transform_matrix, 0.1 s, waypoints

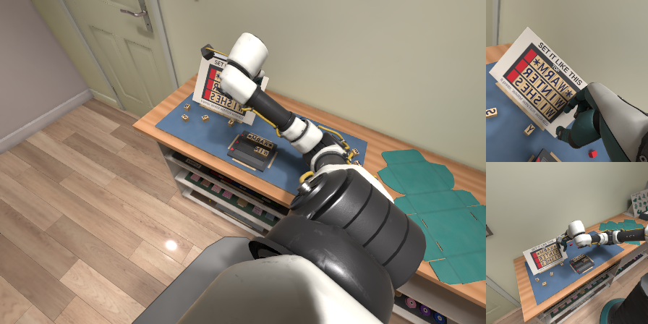R 446 -480 158, 8 -2 -100, 50 -87 6, 16, tips 15 25 124, 15 68 125, 7 44 74, -10 40 66, -21 39 59. Base. Head -47 52. Camera 89 -60 567, 34 -45 -83, -73 -68 7
matrix: 0.863 0.498 0.084 0.446 0.501 -0.865 -0.018 -0.480 0.064 0.058 -0.996 0.158; gripper: 0.016; thumb: 0.015 0.025 0.124; index: 0.015 0.068 0.125; middle: 0.007 0.044 0.074; ring: -0.010 0.040 0.066; little: -0.021 0.039 0.059
base: 0.000 0.000 0.000
head: -0.821 0.909

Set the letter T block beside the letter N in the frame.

matrix: 0.746 0.649 0.146 0.506 0.663 -0.743 -0.087 -0.561 0.052 0.162 -0.986 0.211; gripper: 0.015; ring: -0.010 0.040 0.065
base: -0.001 0.000 0.000
head: -0.815 0.907
